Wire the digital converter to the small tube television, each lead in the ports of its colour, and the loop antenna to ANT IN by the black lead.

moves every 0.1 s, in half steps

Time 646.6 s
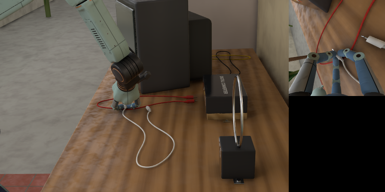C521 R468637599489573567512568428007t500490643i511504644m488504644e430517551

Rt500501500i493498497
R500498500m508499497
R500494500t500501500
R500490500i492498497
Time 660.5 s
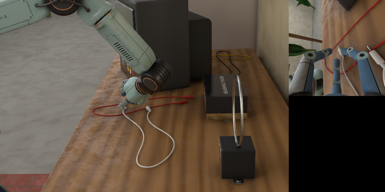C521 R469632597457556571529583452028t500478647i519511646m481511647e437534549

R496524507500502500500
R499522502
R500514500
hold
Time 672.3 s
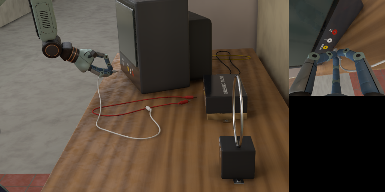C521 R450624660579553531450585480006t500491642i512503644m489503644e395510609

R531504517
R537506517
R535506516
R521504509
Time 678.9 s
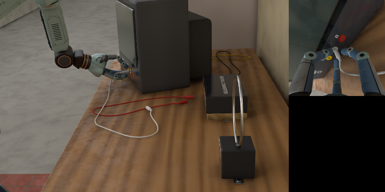C521 R464628667588537528465593488026t500479647i518511646m482511646e400525616

R500502500504504491500
hold
R500500500
hold
Rt500505500i496498500m504498500
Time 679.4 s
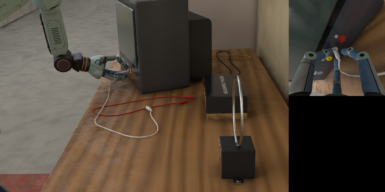C521 R464628667590533527468594491026t500479647i518511646m482511646e400527617

hold
Rt500505500i496498500m504498500
Rt500505500i496497500m504497500
Rt500505500i496497500m504497500
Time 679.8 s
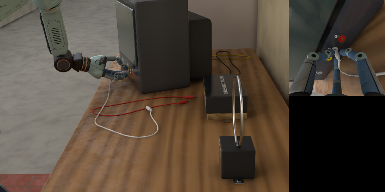C521 R464628667590533527468594491016t500485647i514508646m486508647e400527617

Rt500505500i496497500m504497500
Rt500500499i496498500m504498500
Rt500502499i499499499m501499499
Rt500510495i489494493m511494493
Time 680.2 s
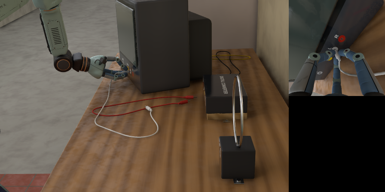C521 R464628667590533527468594491010t500487647i512506647m489506647e400527617

Rt500518491i480489486m520489486
Rt500522487i474486481m525486481
R504502501500500498500i475486482
R511502501502500500500
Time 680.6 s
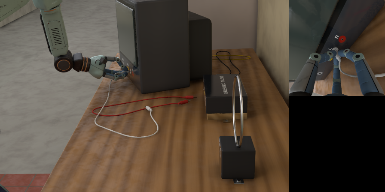C521 R465628667591532527469595491006t500491645i510506646m490506646e400528617

R513502503516500504500t500519489
R517502502525500508500
R517502504505500503500
R516502506478500493500
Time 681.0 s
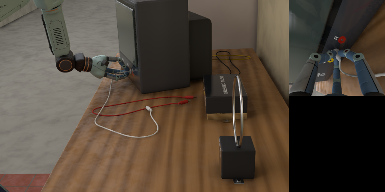C521 R466628667590532529467594496006t500491645i510506646m490506645e401528616

R514502507465500490500
R512502505462500489500
R512504505462500489500
R512504505465500490500
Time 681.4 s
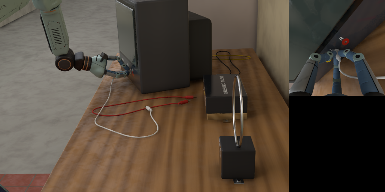C521 R466628668593532520475592470006t500491645i510506646m490505645e399529618

R512504505478500493500
R513504503
hold
hold
R508504500516500504500
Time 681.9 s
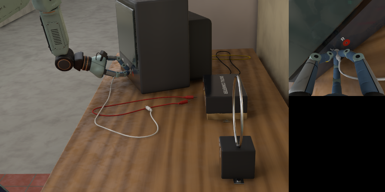C521 R466628668593531519477591464006t500491645i510507646m490505645e398530619

R503504497531500509500
R501504498536500512500
R499502496536500512500t500514492i481489487m519490488
R500502498523500509500t500505498i493496497m507496497
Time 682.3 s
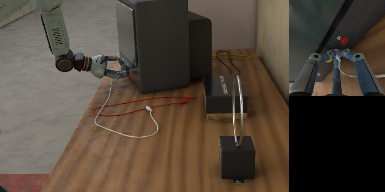C521 R466628667591532526471595487006t500490646i511505646m490505645e400528617

Rt500499500i501501500m499500500
Rt500497500i502502500m497501500
Rt500496499i504503499m496503499
Rt500491500i507505500m493505500
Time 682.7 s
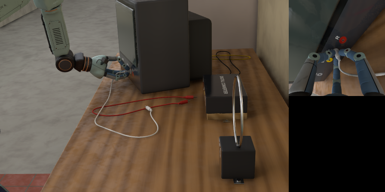C521 R466628667590533527469595490012t500486646i513507646m487507646e400528617

Rt500490500i506504501m494504501
R500500500t500494501i503502501m496502501
Rt500499500
hold
hold
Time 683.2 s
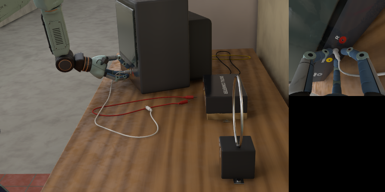C521 R466629667590533527469595490026t500479646i518510647m482510646e400528617

R493484498t500499500i501501500m499501500
R484466496
R479448491499502502500
R479442483496504507500
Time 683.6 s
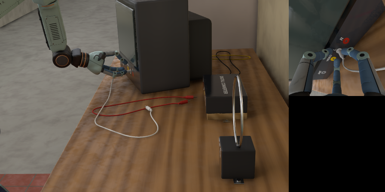C521 R463622666590533527468594490028t500478646i519511647m481511646e398522615

R484448469490510517500
R488460460484512527500
R489472455484508533500
R491482455486504534500
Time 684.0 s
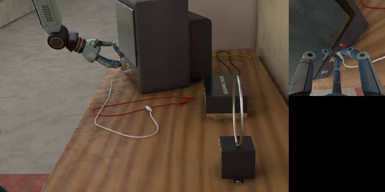C521 R460614658585550517452586484028t500478646i519511647m481511646e394506606

R492490452487500536500
R496494452488494536500
R502498450490486535500
R507500445492480533500
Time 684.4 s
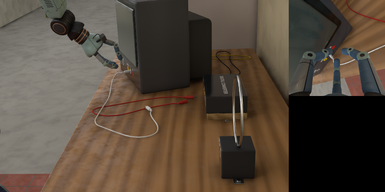C521 R458613649570569515435572476028t500478646i519511647m481511646e394496594

R511500439493476529500
R514500434496472526500
R518502432500470523500
R520502431501470520500
